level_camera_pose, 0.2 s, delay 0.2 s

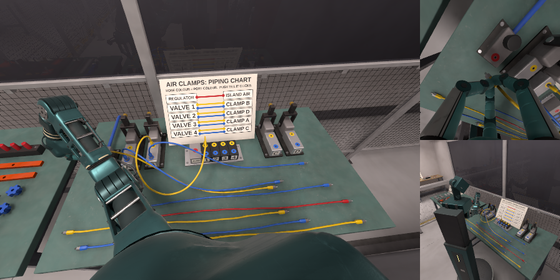R -446 528 339, 8 99 8, 95 -11 31, 0, tips 0 0 148, 10 6 151, -10 6 150. Base. Head -34 51. Camera 649, 0 78 63, 100 0 0
R388632335508599508595489531000t500500500i500500500m500500500 B500500500 E500500

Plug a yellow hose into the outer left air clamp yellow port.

R402634351544586527574448543033t500521483i467481469m533481470
